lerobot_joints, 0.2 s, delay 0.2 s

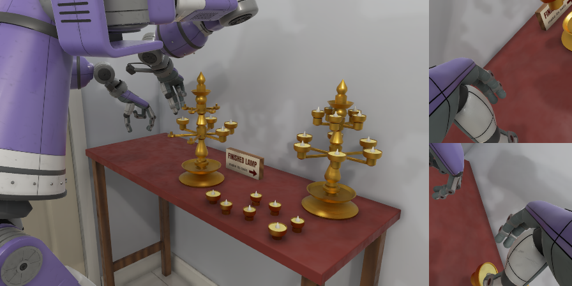R joints 118 14 -114 107 44 -72 79, 502 30 213, 15 -25 -96, 92 40 4, 50, tips 15 13 124, 23 78 125, 6 79 126, -11 42 58. L joints 61 55 -55 103 57 -50 7, 505 201 123, 0 1 -100, -83 56 0, 52, tips 15 -13 124, 24 -80 125, 6 -81 126, -10 -40 66. Torso joints 465. Base. Camera -406 -649 431, 82 49 -29, 51 -86 1
{"right_j1.pos": 117.8, "right_j2.pos": 13.9, "right_j3.pos": -113.7, "right_j4.pos": 106.9, "right_j5.pos": 43.9, "right_j6.pos": -72.3, "right_j7.pos": 79.5, "right_grip.pos": 52, "right_thumb_x.pos": 15.0, "right_thumb_y.pos": 13.1, "right_thumb_z.pos": 124.3, "right_index_x.pos": 23.1, "right_index_y.pos": 77.6, "right_index_z.pos": 125.1, "right_middle_x.pos": 5.8, "right_middle_y.pos": 78.9, "right_middle_z.pos": 125.5, "right_ring_x.pos": -10.7, "right_ring_y.pos": 42.1, "right_ring_z.pos": 58.4, "left_j1.pos": 61.0, "left_j2.pos": 55.3, "left_j3.pos": -55.4, "left_j4.pos": 103.0, "left_j5.pos": 57.3, "left_j6.pos": -49.7, "left_j7.pos": 7.3, "left_grip.pos": 54, "left_thumb_x.pos": 15.1, "left_thumb_y.pos": -13.3, "left_thumb_z.pos": 124.4, "left_index_x.pos": 23.7, "left_index_y.pos": -80.3, "left_index_z.pos": 125.4, "left_middle_x.pos": 6.4, "left_middle_y.pos": -80.6, "left_middle_z.pos": 125.5, "left_ring_x.pos": -9.8, "left_ring_y.pos": -40.3, "left_ring_z.pos": 66.0, "t1.pos": 464.8, "forward.pos": 0.0, "left.pos": 0.0, "turn_left.pos": 0.0}

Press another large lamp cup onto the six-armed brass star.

{"right_j1.pos": 125.8, "right_j2.pos": 16.4, "right_j3.pos": -107.1, "right_j4.pos": 106.4, "right_j5.pos": 55.6, "right_j6.pos": -72.9, "right_j7.pos": 71.8, "right_grip.pos": 54, "right_thumb_x.pos": 15.0, "right_thumb_y.pos": 13.3, "right_thumb_z.pos": 124.3, "right_index_x.pos": 23.1, "right_index_y.pos": 80.3, "right_index_z.pos": 125.1, "right_middle_x.pos": 5.8, "right_middle_y.pos": 80.7, "right_middle_z.pos": 125.4, "right_ring_x.pos": -9.6, "right_ring_y.pos": 41.0, "right_ring_z.pos": 64.8, "left_j1.pos": 61.0, "left_j2.pos": 55.3, "left_j3.pos": -55.4, "left_j4.pos": 102.9, "left_j5.pos": 57.3, "left_j6.pos": -49.6, "left_j7.pos": 7.3, "left_grip.pos": 54, "left_thumb_x.pos": 15.2, "left_thumb_y.pos": -12.8, "left_thumb_z.pos": 124.4, "left_index_x.pos": 23.6, "left_index_y.pos": -80.9, "left_index_z.pos": 125.4, "left_middle_x.pos": 6.4, "left_middle_y.pos": -80.9, "left_middle_z.pos": 125.5, "left_ring_x.pos": -9.8, "left_ring_y.pos": -40.3, "left_ring_z.pos": 66.1, "t1.pos": 465.2, "forward.pos": 0.0, "left.pos": 0.0, "turn_left.pos": 0.0}
